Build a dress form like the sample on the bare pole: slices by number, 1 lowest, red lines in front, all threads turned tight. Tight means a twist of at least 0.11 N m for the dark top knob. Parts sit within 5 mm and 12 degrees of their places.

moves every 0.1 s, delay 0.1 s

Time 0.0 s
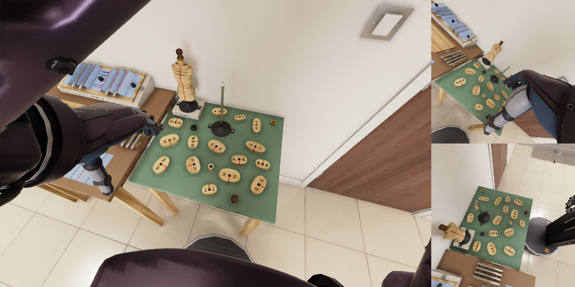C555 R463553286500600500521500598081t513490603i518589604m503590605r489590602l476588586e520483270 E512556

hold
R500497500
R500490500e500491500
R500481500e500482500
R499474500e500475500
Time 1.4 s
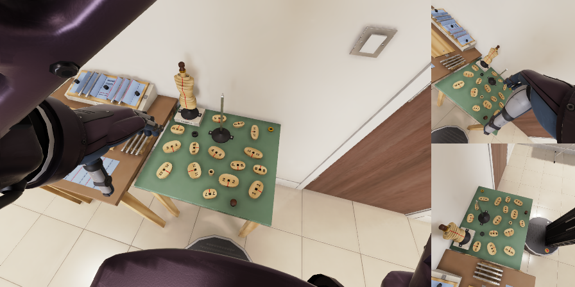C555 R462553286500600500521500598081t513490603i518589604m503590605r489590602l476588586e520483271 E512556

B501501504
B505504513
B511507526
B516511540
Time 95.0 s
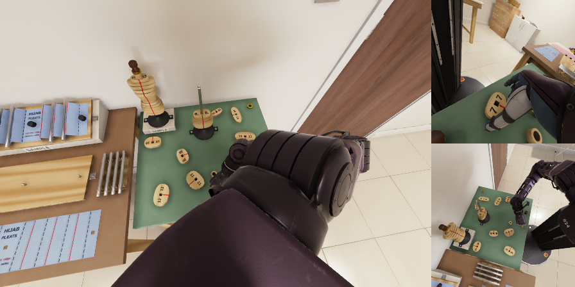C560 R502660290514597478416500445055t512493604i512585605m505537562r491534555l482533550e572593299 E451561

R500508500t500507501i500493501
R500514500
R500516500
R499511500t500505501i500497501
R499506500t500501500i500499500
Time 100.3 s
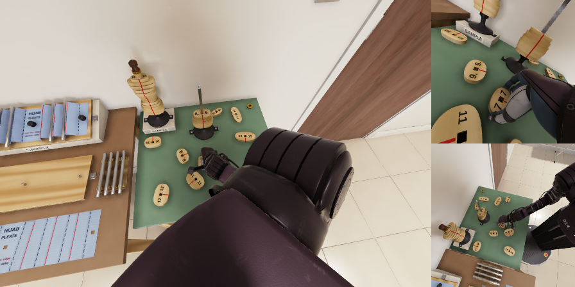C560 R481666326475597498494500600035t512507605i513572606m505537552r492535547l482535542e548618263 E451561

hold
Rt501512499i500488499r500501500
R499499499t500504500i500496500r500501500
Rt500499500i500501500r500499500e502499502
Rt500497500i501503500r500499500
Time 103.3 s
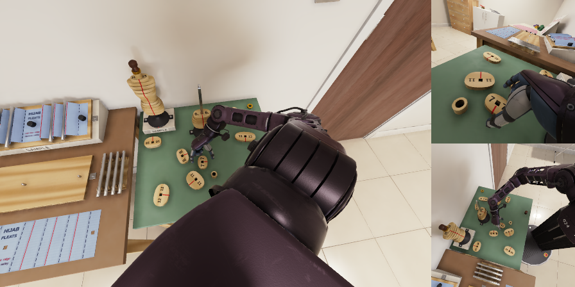C560 R481660327508590458402500480048t512498605i513581606m505536562r492534556l482533550e551597319 E451561

R500506499500499500500
R500508499
R499507499t500502500i500499500
R499507499t500501500i500499500
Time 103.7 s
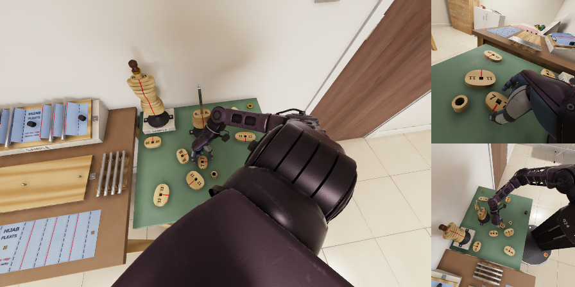C560 R481663327509590458402500479033t512508605i513570606m505536562r492534556l482533550e550598319 E451561

R500507500t500501500i500496500
R500507500t501507499i501490499m500500498r500500498l500500498
R500507499t500500499i500499500m500501500r500501500l501500500
Rt500499500i500503500m500500501r500500501
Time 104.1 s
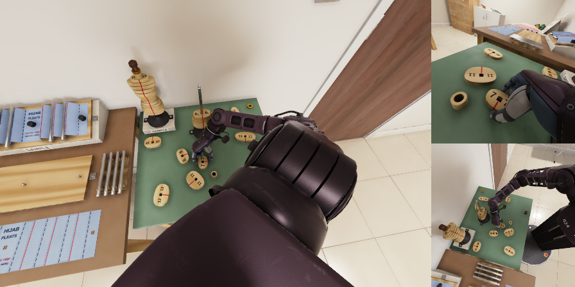C560 R481665327509590458402500479026t513512604i513564605m505537561r492534555l482533549e549600318 E451561

R500502499501499500500t500498500m500500501r500500501
R500500500l500500501
Rt500499500
Rt499498500
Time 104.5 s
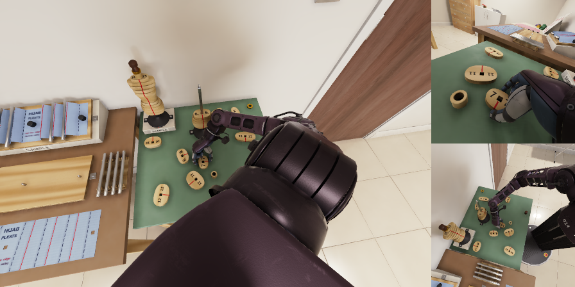C560 R481666327509591459402500478030t513510604i513569606m505537562r492534556l482533550e549600318 E451561

Rt499512500i499488500
hold
Ri500489500
Rt500504499i501495499r500500499l500500499
Rt501509498i502490498m500500498r500500498l500500498
Rt501514497i502485496m500500497r500500497l501500498
R499496499500501499500t500509498i501490498l501500498
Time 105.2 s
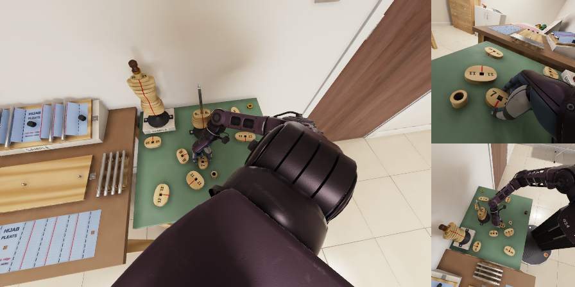C560 R481666327509591459402500478022t513515605i513564606m505537561r492534554l482533549e549600318 E451561

R498489499t500507499i501493499m500500497r500500498l501501498
R494475501500505500500t500506499i500495499m500500497r500500498
R488460504500512500500t500506499r500500498l500500498
R482448507500520500500i500495499m500500497r500500498l500500498
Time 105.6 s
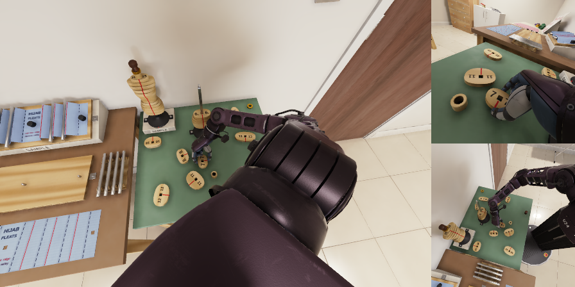C560 R480660327508591459402500482022t513515604i513564605m505537557r492534552l483533547e552596320 E451561

R478444509500526500500t501506499i501494499r500500498
R476444512500529501500t501508499i501492499m500500498r500501498l500501498
R476444513499530501500t501509499i501491499m500501498r500501498e511478508
R478444515499530501500t501511498i501489498e508479509
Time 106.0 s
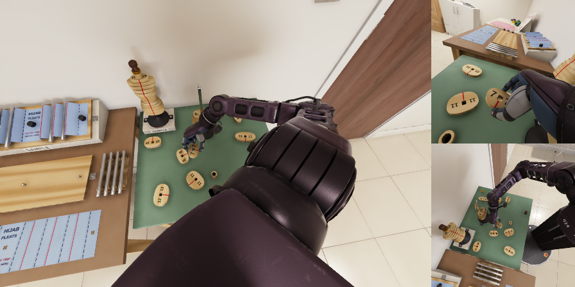C560 R472639331494591459401500516022t513515604i513564605m505537555r492534549l482534545e558586323 E451561

R482443517499530500500t501512498i501488498r500501498l500501499e506480509
R488442520500529500500t501514497i502486497m500500499e506478510
R496440523500528500500l500501499e507475509
R504440525500527500500t501516497i502484497r500501499e509471508
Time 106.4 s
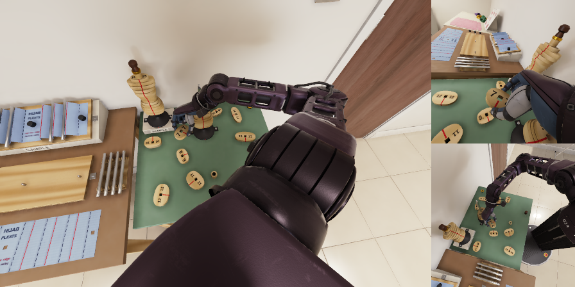C560 R466617339479591464414500551022t513516604i513563605m505538553r492535548l482535543e560578327 E451561

R512441527499527500500e511472504
R519448530499527500500e512481499
R524457534500528500500
R527472537500529500500
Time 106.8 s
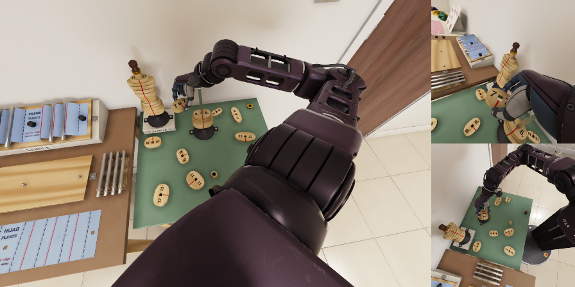C560 R470596350467591473437500578022t513516604i513563605m505537553r492536547l482535543e564570327 E451561

R527489540500529500500
R523502536500525500500e505502494
R515509526500518500500e506496496
R508508515500511499500
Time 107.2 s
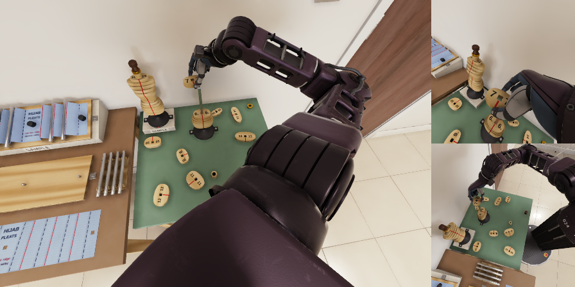C560 R480591364460591486468500595022t513516604i513563605m505537553r492536547l482535543e567571325 E451561

R503505506t501511498i500489498
Rt501507499i500493499
R500501500500501500500m500500501r499500501
R499500499l500499501
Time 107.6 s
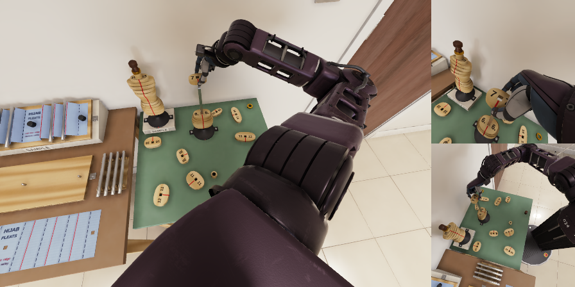C560 R481593367460591489474500597022t513516604i512564605m505537553r492536547l482535543e567570325 E451561

hold
hold
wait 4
R499500498
hold
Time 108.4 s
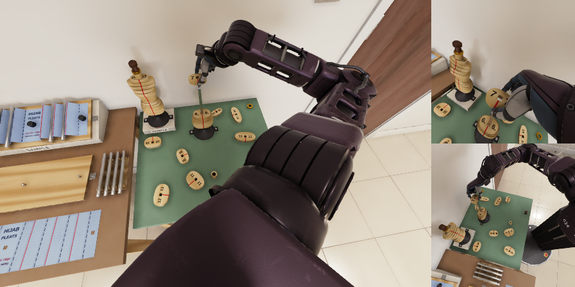C560 R481593367459591489475500597023t513515604i512564605m505537554r491536548l481534544e567571325 E451561

hold
hold
R500501498
R501503496500499500500
R500504496
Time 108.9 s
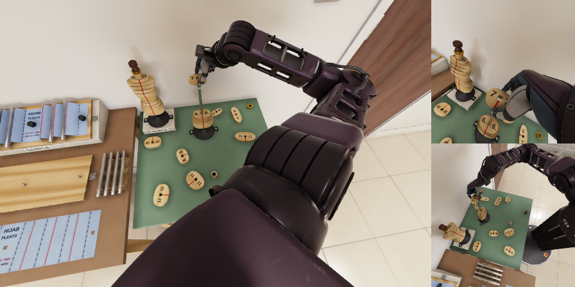C560 R481594367459591489475500597023t513515604i512564605m505537554r491536548l481534544e567572324 E451561

R500506498
R499508499
R499510499
R499511499t499507499m500500501r500500501
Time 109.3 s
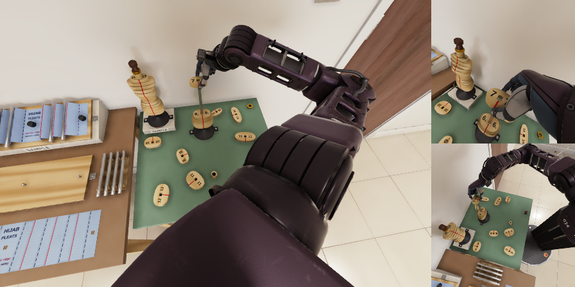C560 R482596366459591489474500596023t513515604i512564605m505537554r491536548l481534544e567573324 E451561

R499512499
R499515499
R499518500
R499528499
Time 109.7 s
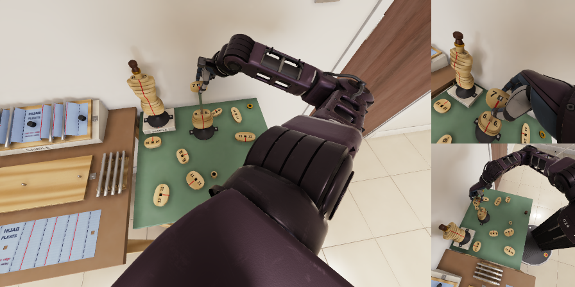C560 R482601366459591489474500597023t512515604i512564605m505537555r491536549l481534544e567576322 E451561

R500538499
R500547499
R499549499t501508499i501492499e497521488
R499548499t501510499i501490499m500500499r500500499e496521489
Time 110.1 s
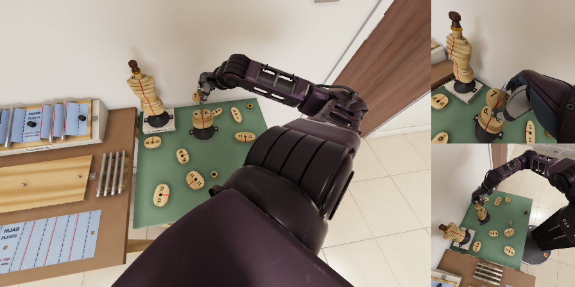C560 R482614366459591489474500596023t512515604i512564605m505537555r491536549l481534544e567581319 E451561

R499545499t502511498i502489498e495520489
R499534499t501513498i502487498m500500498r500500498l500501499
R499522499t501511498i502488498
R499511499t501509499i501490499
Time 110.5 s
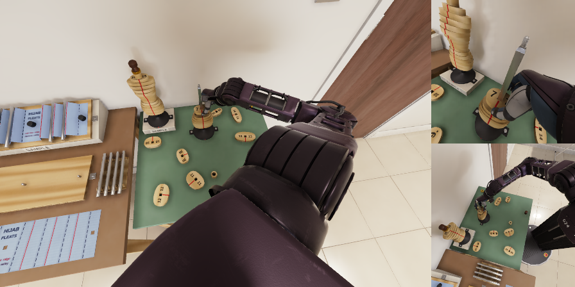C560 R482632366459591489474500596022t512516604i513564605m505537553r491536548l481535543e565590315 E451561

Rt501507499i501493499l501500500
Rm500500501r500500501
Rt501508499i501492499l501499501
R499500499t501507499
Rt500503500i500496500
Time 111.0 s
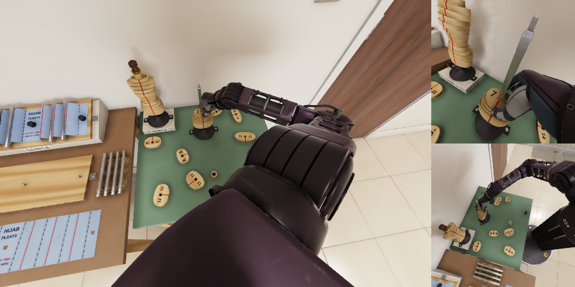C560 R482633366459591489474500597023t512515605i512565606m505537554r491536548l482534544e564590314 E451561

R499499499t499500500i499500500m500500499r500500499l500501499
Rt500498500i500502500
Rt500496500i500504500
Rt501488500i501510500m500499502r500500501l500500501
Rt500487500i500512500m500500505r500500503l501497503
R502496500t500490500i500508500m500500505r500499503l500499503
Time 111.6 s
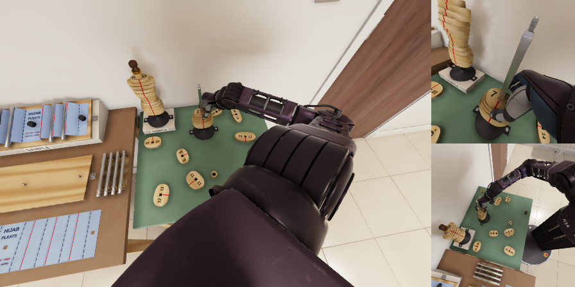C560 R482633366459591489474500597037t513506605i513574606m505537555r491536548l482535544e565590314 E451561

R507490501m500500505r500498506l501498503
R521487501m500500505r500499504l500500504
R538487499500499500500r500499504
R553496493500496499500l500500503
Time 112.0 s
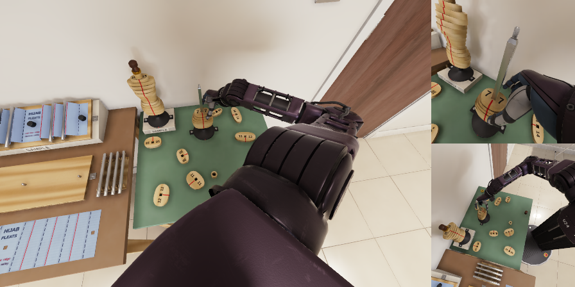C560 R489630366459591489474500596043t512501605i513577606m505537561r491534554l482533548e571584312 E451561

R560508484501492498500m500500501
R561520476502490497500r500500501e532487456
R558527471502489496500e523504447
R553531468503491496500e515515442
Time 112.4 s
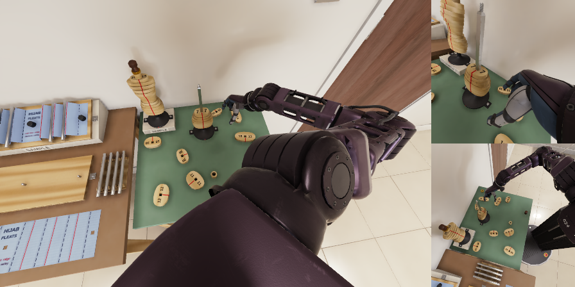C560 R512635359463592486463499593043t512501605i513577606m505537562r491534555l482533550e582578297 E451561

R550534466504494496500e511510446
R547536466505503493500e507510445
R545538467505513489500e496522438
R537536471504522485500
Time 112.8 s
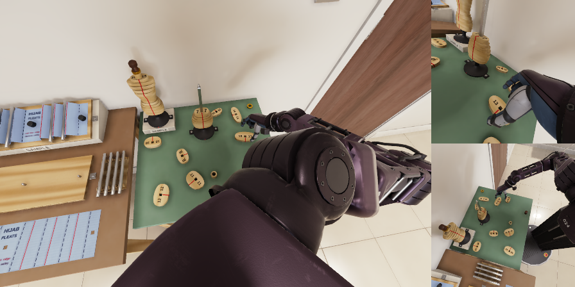C560 R529646348469595490462497592043t512501605i513577606m505537562r491534555l482533550e585582281 E451561

R530532476502528483500
R521525482500527485500
R513518489499521488500
R507510495499513492500
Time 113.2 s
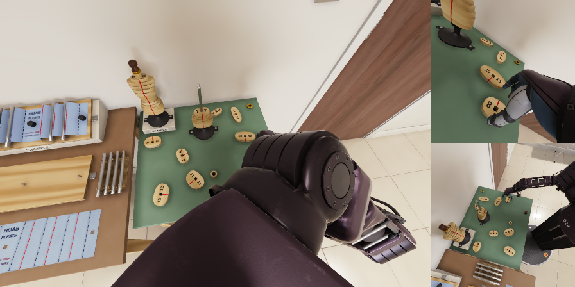C560 R541659339488599500497500600043t512501605i513577606m505537562r491534555l482533550e571600255 E451561

R503504499
R500501500500502499500
hold
hold
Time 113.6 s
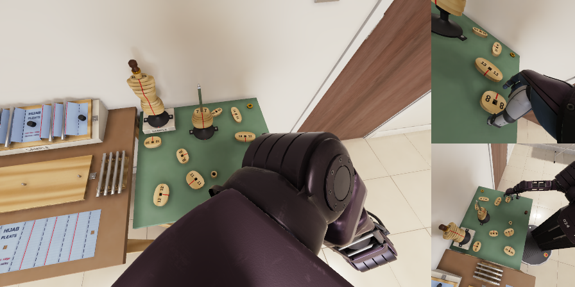C560 R542660339491600500502500600043t512501605i513577606m505537562r491534555l482533550e568602253 E451561

hold
hold
R499499500
hold
R499499501
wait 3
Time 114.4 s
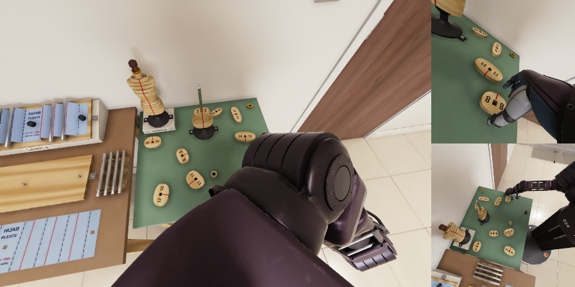C560 R542660339491600500502500600043t512501605i513577606m505537562r491534555l482533550e568602254 E451561

R498508500t500504500i500497500
R498514500
R499516500i500497500
R499511500t500503500i500497500
R499506500t500503500i500497500
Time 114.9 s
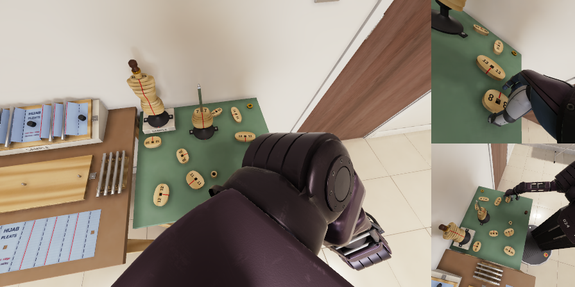C560 R542664339491600500502500600039t512504605i513575606m505537562r491534555l482533550e567604254 E451561

Rt500503500i500497500
Rt501500500i500499500
Rt501506500i501494500m500500499r500500499l500500499
Rt500501500i500498500m500500501r501500500l501500500
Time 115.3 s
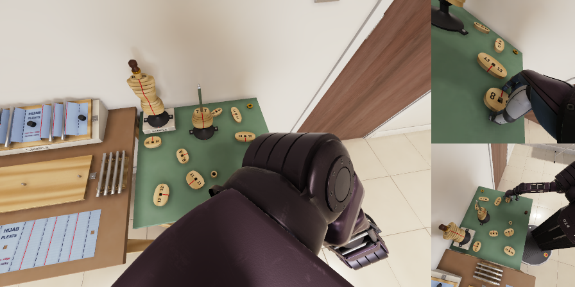C560 R542665339491600500502500600034t513507605i513571606m505537562r491534555l482533550e566604254 E451561

Rt500503500i500497500r500500501
Rt500511500i500489500m500500501r500500501
Rt500511500i500489500
Rt500510500i500494500
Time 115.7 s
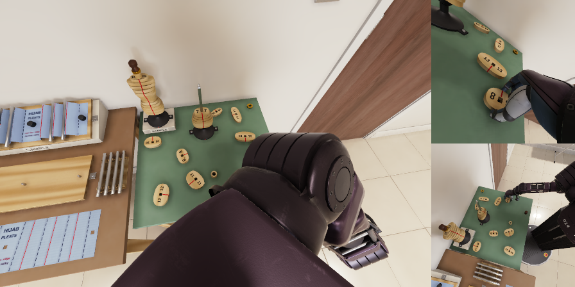C560 R542665339491600500502500600024t513513605i513564606m505537563r492534556l483533550e566604254 E451561

Rt500503499i500494499m500500499r500500499
Rt500508498i501488497m500500497r500500498l500500498
Rt501513497i502483496r500500497
Rt501515497i502485496m500500497
